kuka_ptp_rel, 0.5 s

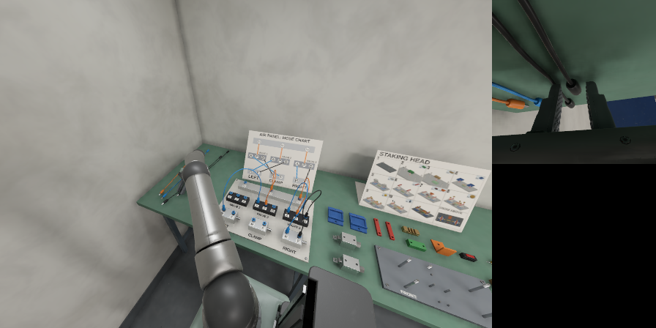R joints 43 75 -9 46 46 91 44, 562 -361 18, 18 70 -70, -97 25 0, 25. Torso joints 507. Base. Head -67 39. Camera -33 71 730, 31 -71 -63, -92 -40 0

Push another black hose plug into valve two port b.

PTP_REL {A1 0.04, A2 -0.02, A3 0.05, A4 0.07, A5 0.07, A6 -0.12, A7 -0.09}
GRIP(1.7)
